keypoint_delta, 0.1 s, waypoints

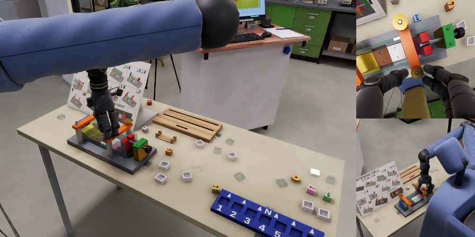R -261 588 836, 1 100 -2, 61 -3 -79, 32, tips 0 -28 176, 15 26 178, -15 27 178. Base. Camera 727, 1 53 85, 100 -2 0

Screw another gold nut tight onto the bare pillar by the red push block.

R497500496488499468519499539t500501500i500499500m500500500 B500500500
